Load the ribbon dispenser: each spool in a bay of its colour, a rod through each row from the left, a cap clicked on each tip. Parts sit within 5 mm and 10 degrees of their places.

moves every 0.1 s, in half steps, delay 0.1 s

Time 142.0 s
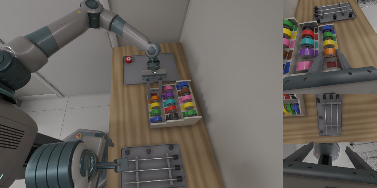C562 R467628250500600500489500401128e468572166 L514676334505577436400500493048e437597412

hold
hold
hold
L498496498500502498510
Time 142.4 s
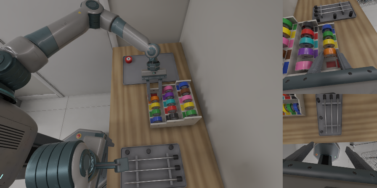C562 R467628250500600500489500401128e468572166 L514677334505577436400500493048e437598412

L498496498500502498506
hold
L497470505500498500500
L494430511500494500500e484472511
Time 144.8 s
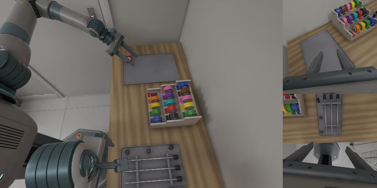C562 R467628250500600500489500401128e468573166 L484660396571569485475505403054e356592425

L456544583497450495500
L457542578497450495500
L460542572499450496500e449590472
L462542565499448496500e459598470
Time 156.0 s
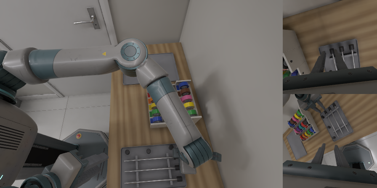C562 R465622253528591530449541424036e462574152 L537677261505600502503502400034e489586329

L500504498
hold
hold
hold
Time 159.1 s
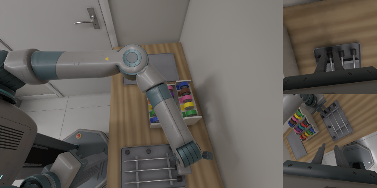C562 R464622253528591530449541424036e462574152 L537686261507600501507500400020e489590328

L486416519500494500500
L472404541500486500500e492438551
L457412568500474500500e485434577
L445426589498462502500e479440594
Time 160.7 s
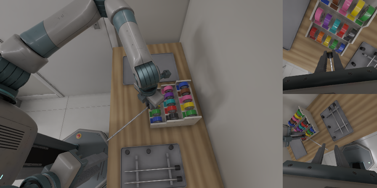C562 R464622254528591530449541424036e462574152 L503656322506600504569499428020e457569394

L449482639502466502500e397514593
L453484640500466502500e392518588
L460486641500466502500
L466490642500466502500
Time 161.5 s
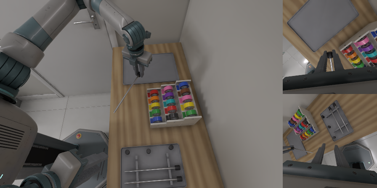C562 R464622254528591530449541424036e462574152 L492653367503600505591499458020e423578419

L504508646502464500500
L512516645502462500500e460518514
L521524641502460500500
L528532637502458500500
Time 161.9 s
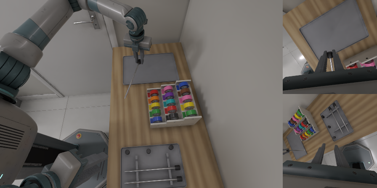C562 R464622254528591530449541424036e462574151 L494655391502600506597500477020e415582423

L535546628502454500500
L540560616502454500500
L552578593502466500500
L559590569
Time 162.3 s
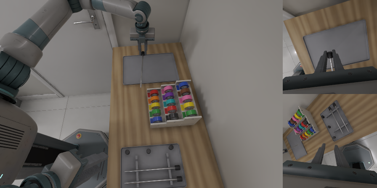C562 R464622254529591530449541424036e462574151 L499662411499600506600501502020e417584422

L551588538
L534578515
L518550500
hold
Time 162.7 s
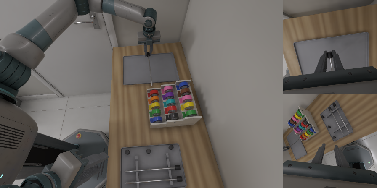C562 R465622254528591530449541424036e462574151 L507676418499600507600501507020e426585419

L501506496
hold
hold
hold
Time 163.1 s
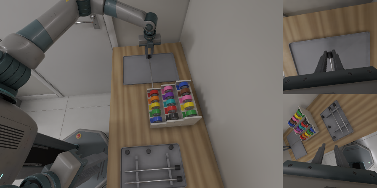C562 R464622254528591530449541424036e462574151 L507679418499600507600500507020e426585418

hold
hold
L499496494
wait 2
L497496496
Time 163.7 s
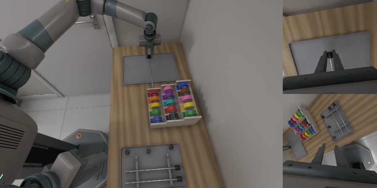C562 R464622254528591530449541424036e462574151 L508679417499600507600500507020e426585418

hold
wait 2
L503496495
L506496491
L507498484
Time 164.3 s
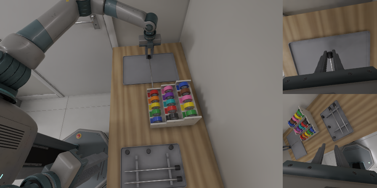C562 R464622254528591530449541424036e462574151 L508679417499600507600500507020e427585418

L505498483
L501498485
hold
L497496495
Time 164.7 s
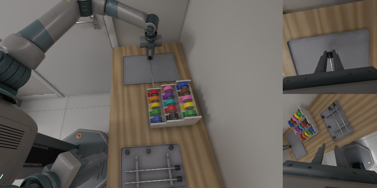C562 R464622254528591530449541424036e462574151 L509679415499600507600500507020e428585418

hold
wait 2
L498496482
L499496465
L501494447
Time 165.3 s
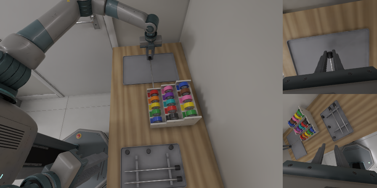C562 R464622254528591530449541424036e462574151 L509679414499600507600500507020e428585417

L501494436500498500500
L503494424
L503496416
L504496409
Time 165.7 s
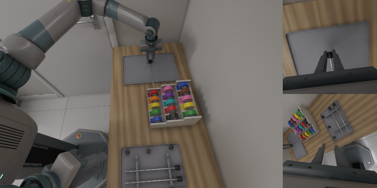C562 R464622254528591530449541424036e462574151 L509678404499600507600500508020e430585416

L505496405
L506496403e540492477
L506496401e544490475
L506498403e545488472
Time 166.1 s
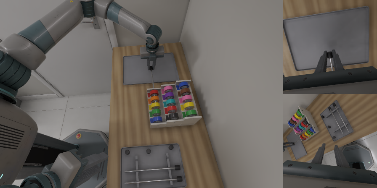C562 R464622254528591530449541424036e462574152 L510678389499600507600500508020e436584413

L506496403
L506496403
L506496403
L506496403
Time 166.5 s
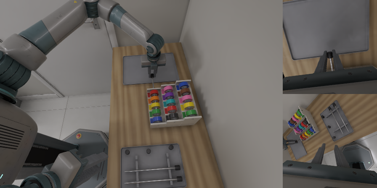C562 R464622254528591530449541424036e462574152 L511678374499600507600500508020e443583409

L505498407
L504498420e546490464
L503498436e537490470
L502496461e526494478
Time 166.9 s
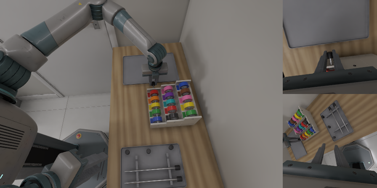C562 R464622254528591530449541424036e462574152 L512678360499600507600500508020e450581403

L500496480
hold
hold
hold
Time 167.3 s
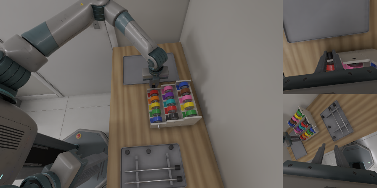C562 R464622254528591530449541424036e462574152 L513678356499600507600500508020e451581402

hold
L500498498500500498514
hold
hold
hold
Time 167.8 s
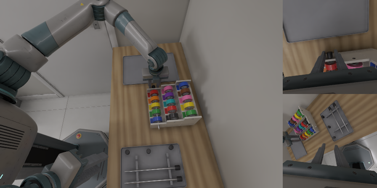C562 R464622254528591530449541424036e462574152 L513678356500600507600500508034e451581402

L498474498
L498434498502504500500
L501398487502512500500
L505384474500528500500
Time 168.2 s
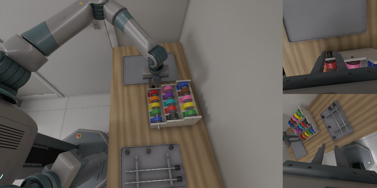C562 R465622254528591530449541424036e462574152 L513671356500600507600499506034e450579403

L511390453500540500500e518454478
L516406431500548502500e532454465
L522424410500550502500e550458447
L525442393500550500500e562468434
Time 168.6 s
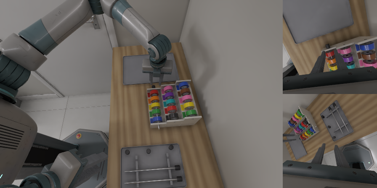C562 R464622254528591530449541424036e462574152 L515655347502600507598500483034e453572399

L528460378500550500500e568474425
L530476367500550500500e574478413
L530490359500548500500
L532502357500546500500
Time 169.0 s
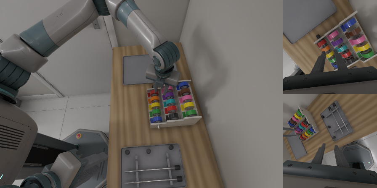C562 R464622254528591530449541424036e462574152 L520651327503600506590500457034e463567387

L531512355500544500500
L532520357500544498500
L532526357500544498500e568514384
L530532359500542498500e562518383
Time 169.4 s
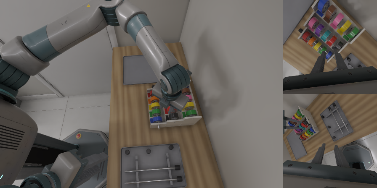C562 R464622254528591530449541424036e462574152 L525653305504600506577500436034e475569370

L530536359498542498500e557522380
L529540361498542498500
L531544363498544498500
L529548365500546498500
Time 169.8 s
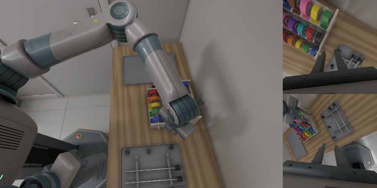C562 R464622253528591530449541424036e462574152 L530660282506600504560500420034e483573351

L528552370500548498500
L527554374500548498500e527552376
L525556385500550498500e519552386
L522556397500550498500e513552395
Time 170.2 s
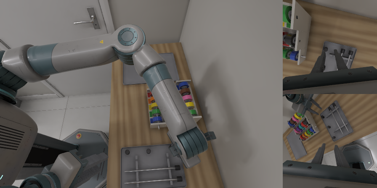C562 R464622253528591530449541424036e462574152 L535669262506600503537500407034e488580332

L518552419500550498500e508550412
L512550438500546498500e503548436
L508538460498536498500e503538456
L504522479498522498500
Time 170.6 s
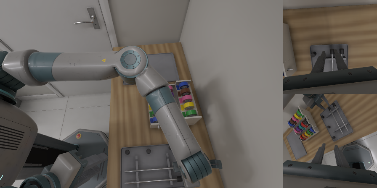C562 R464622253528591530449541424036e462574152 L538677250507600501512500401034e489587320

hold
L498502498
hold
L498498500500500500500
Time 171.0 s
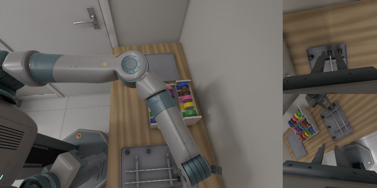C562 R464622253528591530449541424036e462574152 L538678249507600500507499400034e489588319

hold
hold
L496510503
L495522503502502500500
L495530503
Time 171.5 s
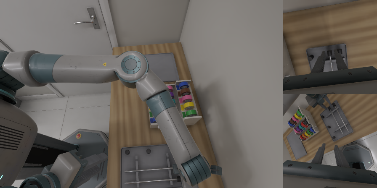C562 R464622253528591530449541424036e462574152 L538680249507600500507500400034e489589319

L496532503
L498530502500500500500
L498526502
L498518500
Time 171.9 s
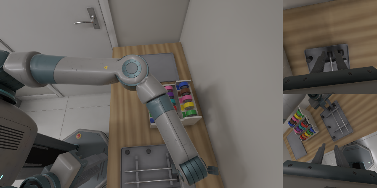C562 R464622253528591530449541424036e462574152 L538685249507600501507500400034e489593318

hold
hold
hold
L498498500500500500466
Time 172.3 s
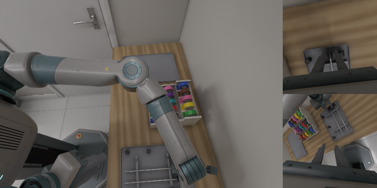C562 R464622253528591530449541424036e462574152 L538686249507600501507500400034e489593318

hold
hold
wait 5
L497498505
hold
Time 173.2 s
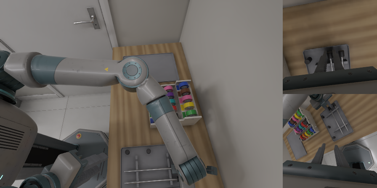C562 R464622253528591530449541424036e462574152 L538686249507600501507500400020e489594318

hold
hold
hold
L498472502
L499444506500500500500e502466502
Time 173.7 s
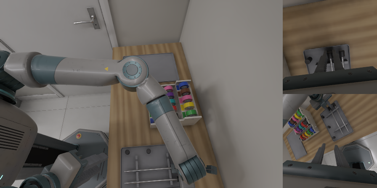C562 R464622253528591530449541424036e462574152 L538686250507600501507500400020e489593318

L501414524500494500500
L500402547500486500500
L497408576500472502500
L496422599500462502500
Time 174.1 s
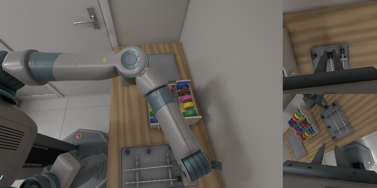C562 R464622253528591530449541424036e462574152 L538672255507600501513500401020e489584325

L496436619500454502500e487456595
L495444632500452500500e481458606
L494448640500452500500e476462609
L493452642500456500500e470472612
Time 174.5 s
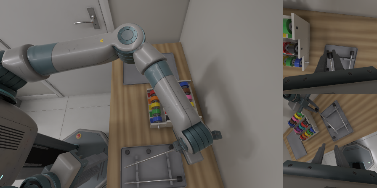C562 R464622253528591530449541424036e462574152 L538663275507600503538500407020e486576342

L491456645500458502500e467478607
L491460645500460502500e462478604
L492462647500462502500e458478601
L492464647500464500500
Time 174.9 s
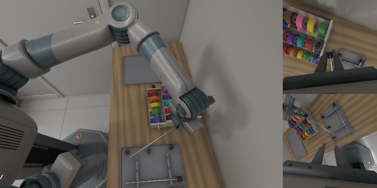C562 R464622253528591530449541424036e462574152 L537657298506600504558500418020e480572360

L490466647500466500500
L490468647502466502500
L490472647502468502500
L491472645502468502500e448492576
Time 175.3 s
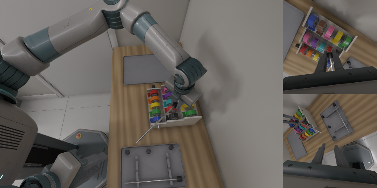C562 R464622254528591530449541424036e462574152 L536652321505600505572500430020e472571376

L490476647500468500500
L489476645500468500500
L488480648500468500500
L488482648502468500500e449504560
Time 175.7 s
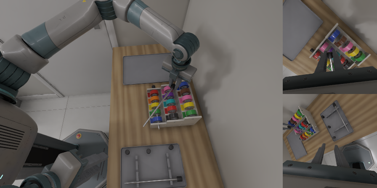C562 R464622254528591530449541424036e462574152 L535648345504600505583500444020e462570389

L488486648502468500500e448504556
L488488648502468500500e453506549
L485490646500468500500e458508543
L483494646500466500500
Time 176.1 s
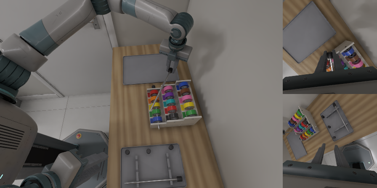C562 R464622254528591530449541424036e462574152 L534647369503600506591500460020e454571398

L483500646500466500500
L481508647502464500500
L479516645502462500500
L474526642502458500500e474520524
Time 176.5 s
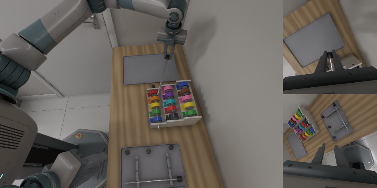C562 R464622254528591530449541424036e462574152 L532648392501600506598500478020e447574405

L471538637502456500500
L469552627502454500500
L479574604502464500500
L488592582502476500500
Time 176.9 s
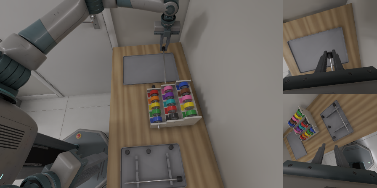C562 R464622254529591530449541424036e462574152 L528656413499600506600500502020e443578408

L498594549
L501582522
L501552504
hold
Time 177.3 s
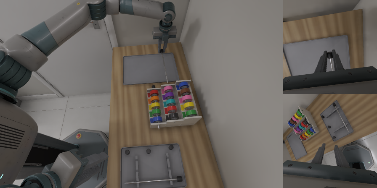C562 R465622254528591530449541424036e462574151 L528670420499600507600501507020e445585407

L497504496
hold
hold
hold
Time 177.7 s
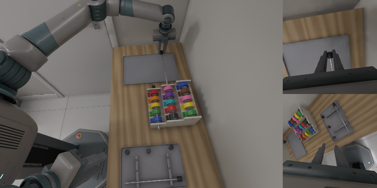C562 R464622254528591530449541424036e462574152 L528671420499600507600500507020e445585407

hold
hold
L497496495
hold
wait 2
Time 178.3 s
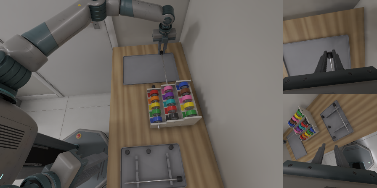C562 R464622254528591530449541424036e462574152 L528671419499600507600500507020e445585407

hold
L501494494e511496492
L501494487e514496491
L504494481e514492489
L502496479e512498491
L501496484
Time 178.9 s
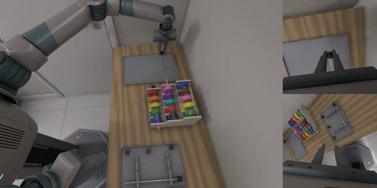C562 R464622254528591530449541424036e462574152 L529671418499600507600500507020e446584407

hold
hold
hold
L498496482
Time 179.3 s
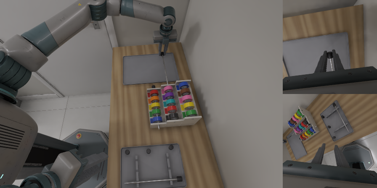C562 R464622254528591530449541424036e462574152 L529671416499600507600500507020e446584407

L499496464
L499496445
L501496434
L503496424498498500500
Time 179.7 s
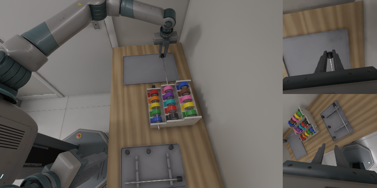C562 R464622254528591530449541424036e462574152 L529671410499600507600500507020e446583407

L503496416
L504496409e523488481
L505496405
L504496403
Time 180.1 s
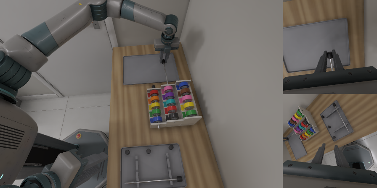C562 R464622254528591530449541424036e462574152 L530671396499600507600500508020e448582405

L506496401
L506496401
L504496403
L506496403
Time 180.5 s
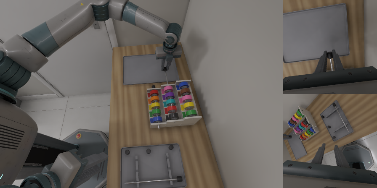C562 R464622254528591530449541424036e462574152 L531671381499600507600500508020e452581401

L504496403e536494466
L504496403e541492461
L505496407e537490462
L504496420
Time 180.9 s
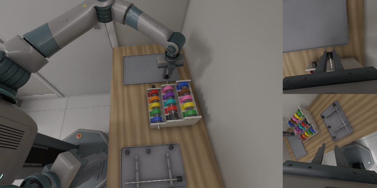C562 R464622254528591530449541424036e462574152 L532671366499600507600501508020e458580396

L503496436
L502496459
hold
hold
